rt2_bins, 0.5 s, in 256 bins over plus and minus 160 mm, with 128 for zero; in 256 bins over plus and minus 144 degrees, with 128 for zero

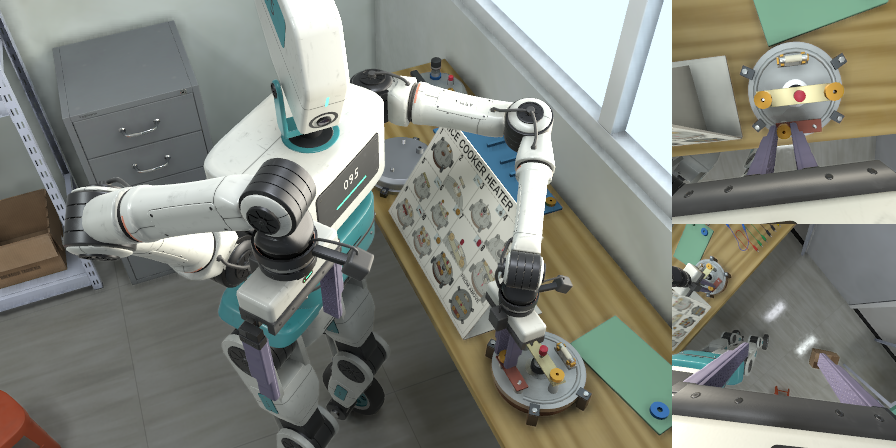R 326 -390 550, 0 0 -100, 0 -100 0, 128. L 466 37 78, 0 0 -100, 81 -59 0, 24. Base. Camera 674 -769 1299, -41 56 -72, 84 54 -6

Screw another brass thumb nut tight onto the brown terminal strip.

0 128 128 128 128 128 128 0 128 128 128 128 128 75 218 128 128 128
